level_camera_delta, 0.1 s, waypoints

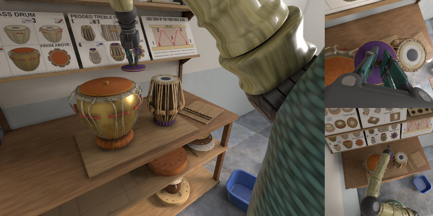R -145 169 860, 1 91 42, 100 0 -3, 16. Base. Camera 581, 0 46 89, 100 -1 0

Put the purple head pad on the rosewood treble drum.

R550510520500501500484 B500500500
